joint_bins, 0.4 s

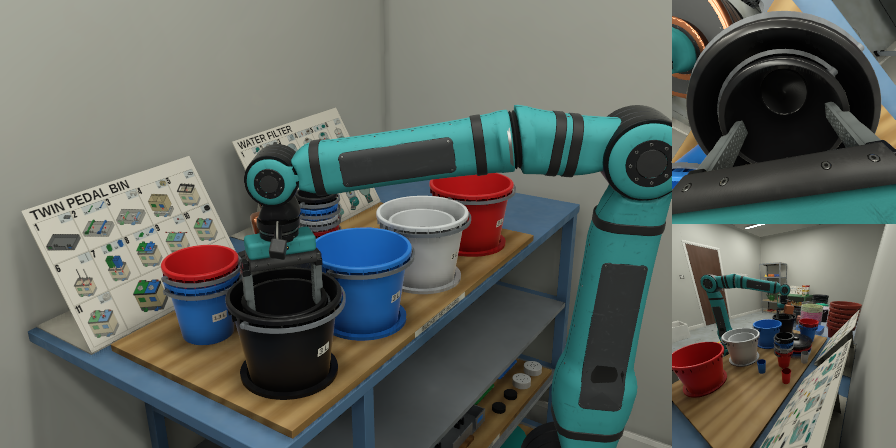R joints -30 -11 109 0 82 67, 482 241 154, 0 0 -100, 60 80 0, 102. Camera -248 1043 722, 56 -74 -37, -80 -59 -4

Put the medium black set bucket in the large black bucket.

128 128 130 128 126 128 248
